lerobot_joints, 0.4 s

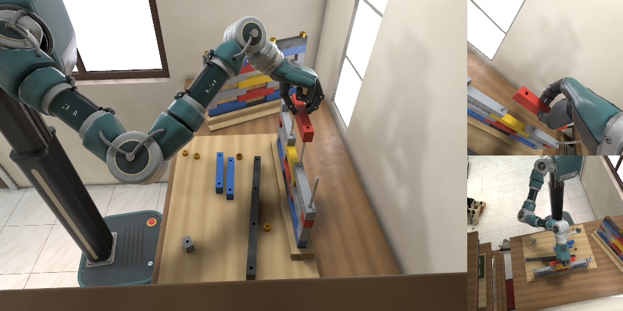R joints 55 38 -37 96 27 -87 34, 669 -234 320, 16 -15 -98, 98 -11 17, 18, tips 15 32 124, 24 64 125, 6 64 125, -11 43 56, -22 42 51. Torso joints 769. Base. Camera 417 -797 743, 11 71 -70, 99 -17 -2
{"j1.pos": 55.4, "j2.pos": 37.9, "j3.pos": -36.8, "j4.pos": 95.9, "j5.pos": 26.6, "j6.pos": -86.5, "j7.pos": 33.6, "grip.pos": 18, "thumb_x.pos": 15.0, "thumb_y.pos": 31.6, "thumb_z.pos": 123.6, "index_x.pos": 23.6, "index_y.pos": 64.0, "index_z.pos": 125.2, "middle_x.pos": 6.1, "middle_y.pos": 64.3, "middle_z.pos": 124.8, "ring_x.pos": -10.6, "ring_y.pos": 42.9, "ring_z.pos": 56.0, "little_x.pos": -22.4, "little_y.pos": 42.1, "little_z.pos": 51.0, "t1.pos": 769.1, "forward.pos": 0.0, "left.pos": 0.0, "turn_left.pos": 0.0}

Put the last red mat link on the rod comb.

{"j1.pos": 53.7, "j2.pos": 38.0, "j3.pos": -37.0, "j4.pos": 96.0, "j5.pos": 25.8, "j6.pos": -85.0, "j7.pos": 34.1, "grip.pos": 3, "thumb_x.pos": 16.3, "thumb_y.pos": 46.3, "thumb_z.pos": 118.7, "index_x.pos": 22.6, "index_y.pos": 56.4, "index_z.pos": 123.0, "middle_x.pos": 5.8, "middle_y.pos": 57.6, "middle_z.pos": 122.4, "ring_x.pos": -10.8, "ring_y.pos": 43.1, "ring_z.pos": 55.8, "little_x.pos": -22.0, "little_y.pos": 42.1, "little_z.pos": 50.9, "t1.pos": 769.1, "forward.pos": 0.1, "left.pos": 0.0, "turn_left.pos": 0.0}
